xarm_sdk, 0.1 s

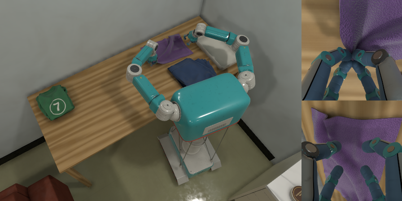R 620 -185 909, 43 8 -90, -71 64 -28, 42, tips 0 -28 123, 27 0 123, 0 28 123, -27 0 123. L 571 147 840, 5 -2 -100, 83 -55 6, 3, tips 0 9 123, 8 0 123, 0 -7 122, -9 0 121. Base. Camera -477 581 2351, 44 -18 -88, -38 -93 0
right.set_servo_cartesian([620.2, -184.7, 909.1, -162.7, 19.3, -126.0])
right.set_gripper_position(283)
right.move_thumb(0.0, -27.9, 123.4)
right.move_index(27.5, 0.0, 123.0)
right.move_middle(0.0, 27.6, 123.4)
right.move_ring(-27.4, 0.0, 123.3)
left.set_servo_cartesian([570.9, 147.4, 839.6, 176.8, -0.7, 56.3])
left.set_gripper_position(23)
left.move_thumb(0.0, 9.5, 122.5)
left.move_index(8.0, 0.0, 122.8)
left.move_middle(0.0, -7.3, 121.7)
left.move_ring(-8.7, 0.0, 121.4)
base.move(0.0, 0.0, 0.0)

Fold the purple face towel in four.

right.set_servo_cartesian([612.2, -204.8, 909.2, -162.7, 19.3, -128.1])
right.set_gripper_position(287)
right.move_thumb(0.0, -28.1, 123.7)
right.move_index(27.9, 0.0, 123.3)
right.move_middle(0.0, 27.9, 123.5)
right.move_ring(-27.8, 0.0, 123.4)
left.set_servo_cartesian([574.6, 129.2, 840.2, 176.8, -0.7, 54.3])
left.set_gripper_position(1)
left.move_thumb(0.0, -22.5, 94.4)
left.move_index(-31.8, 0.0, 78.0)
left.move_middle(0.0, 30.9, 79.1)
left.move_ring(29.4, 0.0, 80.7)
base.move(0.4, -1.6, 1.5)
